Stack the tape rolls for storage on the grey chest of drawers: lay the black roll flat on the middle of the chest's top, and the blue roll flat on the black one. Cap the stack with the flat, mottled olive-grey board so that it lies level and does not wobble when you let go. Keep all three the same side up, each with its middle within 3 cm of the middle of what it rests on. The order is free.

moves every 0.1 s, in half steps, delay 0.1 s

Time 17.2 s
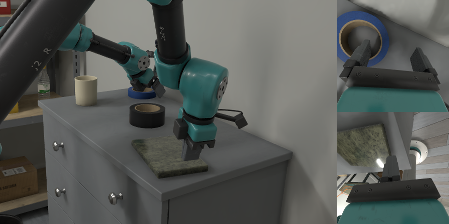C518 R517600467491597524536526410000 L491608629545579542573495432094

L526506464499496506500
L525506463499496506500
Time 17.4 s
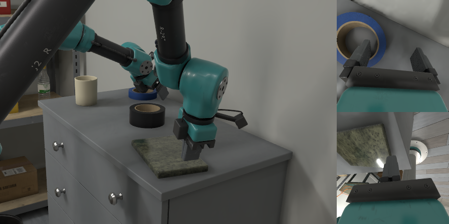C518 R517600467491597524536526410000 L493608625542580543574497433094

L518506467500496504500
L513504475500498504500
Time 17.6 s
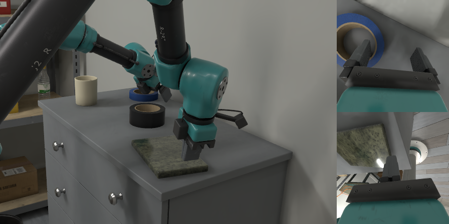C518 R517600467491597524536526410000 L496609621539581543575499434094

L509504487
hold
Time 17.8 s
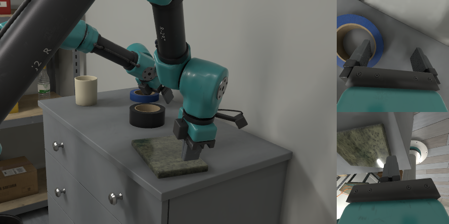C518 R517600467491597524536526410000 L497609619538582544576500435094

hold
L500500500
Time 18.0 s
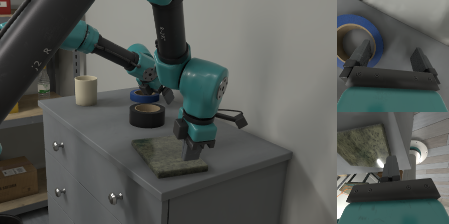C518 R517600467491597524536526410000 L497610618538582543576500435094

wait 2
L494502506
L488504514500498500500
L481506522
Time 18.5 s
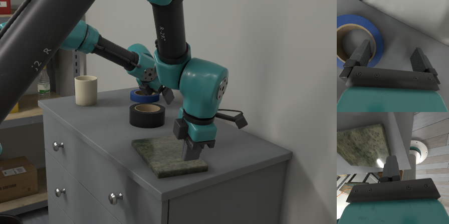C518 R517600467491597524536526410000 L497610619538582543576500435094

L479506525500500500490
L479506525
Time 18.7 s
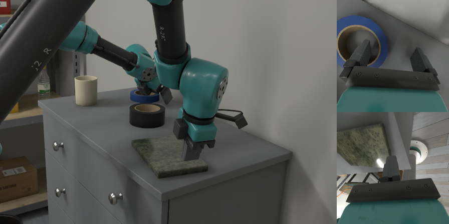C518 R517600467491597524536526410000 L495610621537582544576500435094

L484504516
L491502509
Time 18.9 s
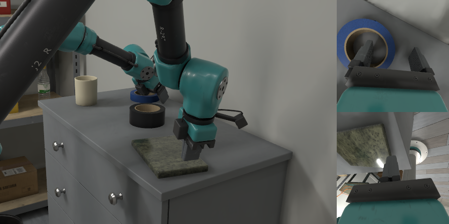C518 R517600467491597524536526410000 L493611624537582544576500435084

hold
hold
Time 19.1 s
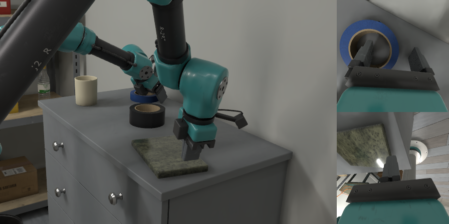C518 R517600467491597524536526410000 L492611625538582544576500435084

L500500500500498500460
L500500500500498500460
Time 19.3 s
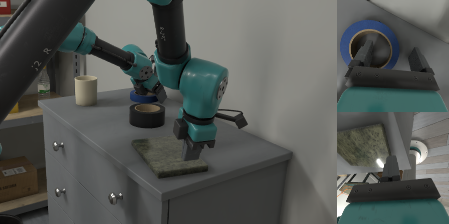C518 R517600467491597524536526410000 L492611625537582544576500435084

L500500500500500500460
L500500500500500500460
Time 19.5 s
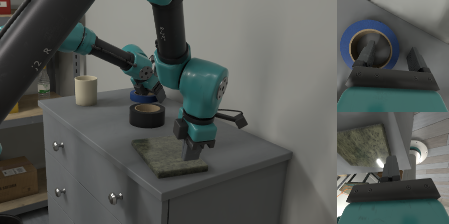C518 R517600467491597524536526410000 L492611625537582544576500436071

L500500500500500500460
L500500500500500500460
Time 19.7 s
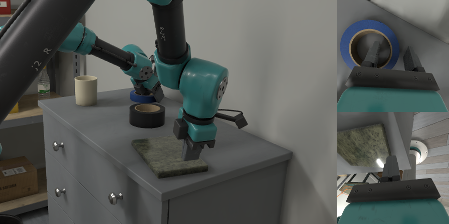C518 R517600467491597524536526410000 L492611625537582544576500436053

L500500500500500500460
L500500500500500500461
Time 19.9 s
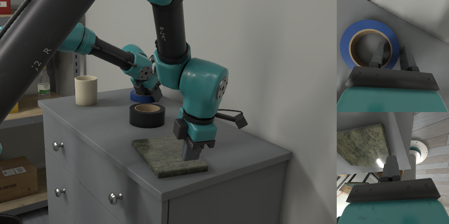C518 R517600467491597524536526410000 L492611625537582544576500435035

hold
hold
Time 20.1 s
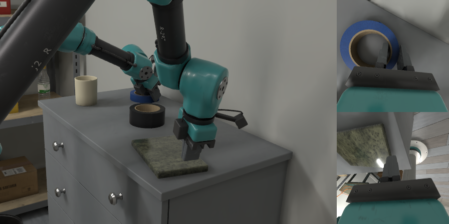C518 R517600467491597524536526410000 L492611625537582544576500435024

hold
L500494500
L500482500
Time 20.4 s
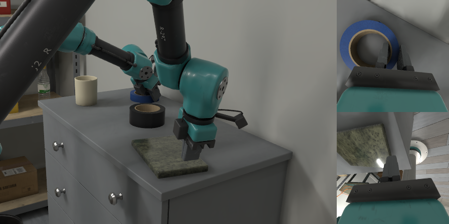C518 R517600467491597524536526410000 L492611625537582544576500435024

L502464501
L500452500
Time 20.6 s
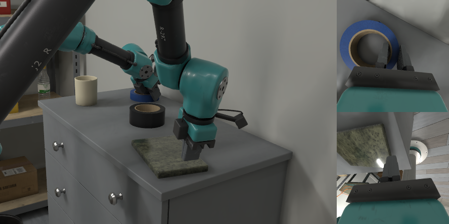C518 R517600467491597524536526410000 L492610625537582544576500435023

L500444500
L500446500
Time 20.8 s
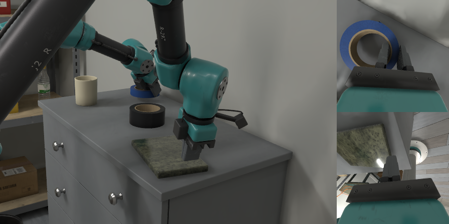C518 R517600467491597524536526410000 L492605625537582544576500435023

L501460498
L500474500502500501500
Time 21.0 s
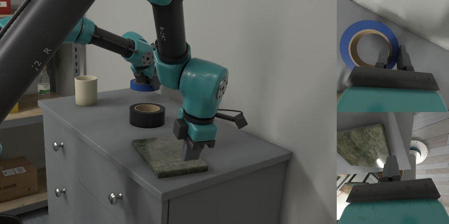C518 R517600467491597524536526410000 L492599625537582544576500435023

hold
hold
